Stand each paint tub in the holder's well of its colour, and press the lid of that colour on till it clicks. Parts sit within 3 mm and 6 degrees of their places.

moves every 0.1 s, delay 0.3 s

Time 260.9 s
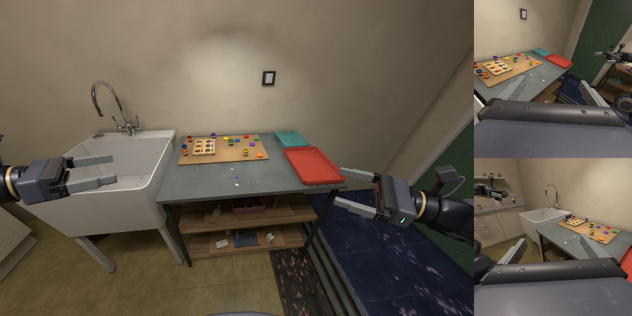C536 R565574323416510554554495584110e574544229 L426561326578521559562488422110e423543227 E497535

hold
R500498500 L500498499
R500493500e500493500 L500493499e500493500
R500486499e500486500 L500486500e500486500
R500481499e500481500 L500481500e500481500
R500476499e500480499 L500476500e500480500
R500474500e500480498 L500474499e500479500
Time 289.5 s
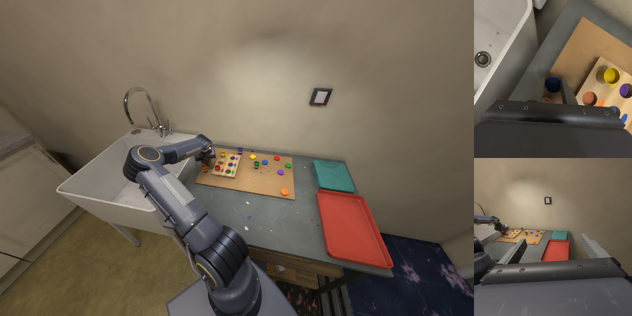C543 R615572222502510599600495498110e540541165 L455665423490591541597500525031e432581332 E556543

L549491483500508500500
L551499482500508500500e511493506
L549501482500508500500
L539502485500506500500
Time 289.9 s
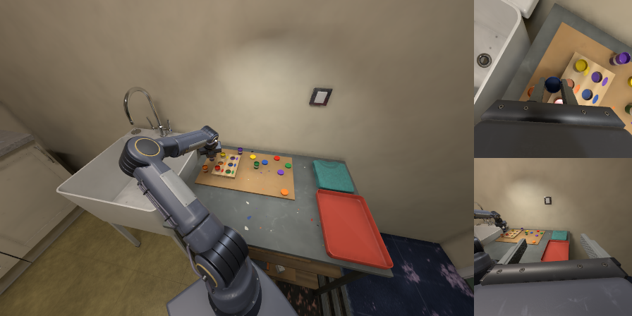C543 R615572223502510599600495498110e539541165 L469654418492590542598500518031e437572330 E556543

L529502489500504500500
L517501493
L509500496
hold
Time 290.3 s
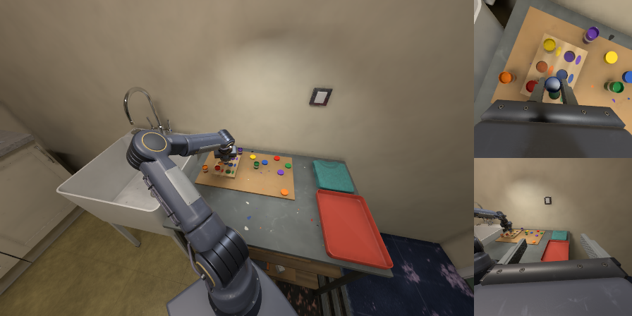C543 R615572223502510599600495498110e539541165 L488655411496590543600500508031e442570333 E556543

hold
hold
hold
hold
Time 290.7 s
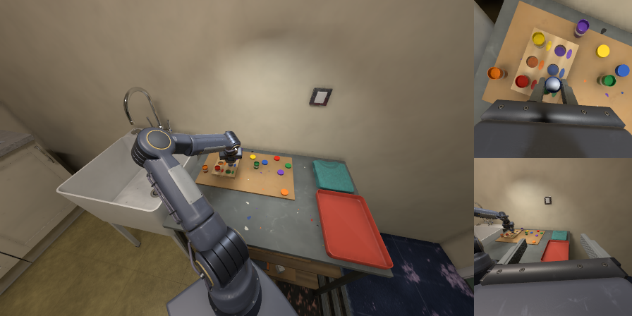C543 R615572223502510599600495498110e539541165 L492655409497590543600500507031e443570334 E556543

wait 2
L499501508
L498504516
L498508519
L499511518
L499513511
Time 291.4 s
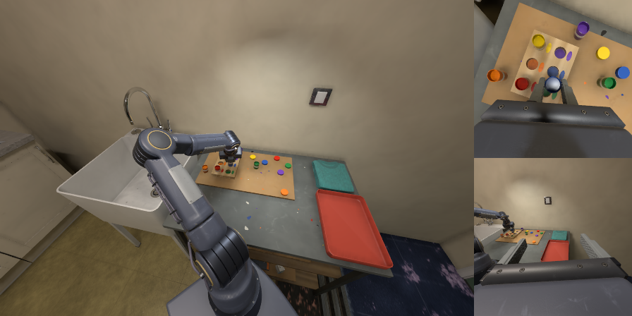C543 R615572223502510599600495498110e539541165 L491656413497590543600500507031e443572336 E556543

L500514504
L500514500e497512505
L500513499e497511504
L499512499
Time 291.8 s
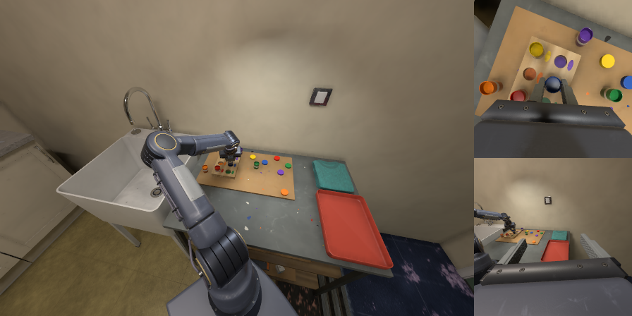C543 R615572222502510599600495498110e540541165 L491662418497590543600500507031e443578341 E556543

L500508500
L500504499
hold
L500500499
